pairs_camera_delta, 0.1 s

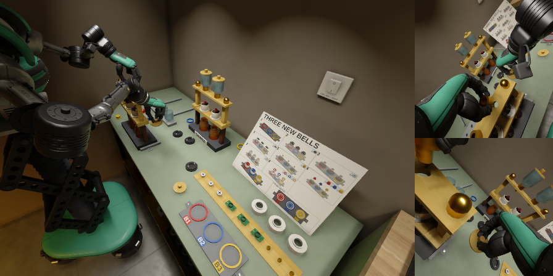R -241 -89 872, -5 78 62, 63 -46 62, 8, tips 15 33 124, 24 54 126, 7 57 126, -10 43 56, -22 41 51. L -355 -252 861, -4 78 63, -99 4 -11, 20, tips 15 -27 125, 25 -60 126, 6 -64 125, -10 -43 56, -22 -41 51. Base. Camera 1443, 4 -78 -62

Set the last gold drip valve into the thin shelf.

R: position x=+0 y=+0 z=+0 grip=-8 thumb thumb_x=+2 thumb_y=+9 thumb_z=-3 index index_x=-1 index_y=-5 index_z=-2 middle middle_x=+0 middle_y=-3 middle_z=-1 ring ring_x=+0 ring_y=+0 ring_z=+0 little little_x=+1 little_y=-1 little_z=+1 | L: position x=-2 y=+6 z=+1 rotation rx=-0.1 ry=+0.2 rz=+0.3 grip=-15 thumb thumb_x=+1 thumb_y=-12 thumb_z=-3 index index_x=-2 index_y=+7 index_z=-2 middle middle_x=+1 middle_y=+6 middle_z=-2 ring ring_x=+0 ring_y=+0 ring_z=+0 little little_x=+0 little_y=+0 little_z=+0 | base forward=+0 left=+0 turn_left=+0.0
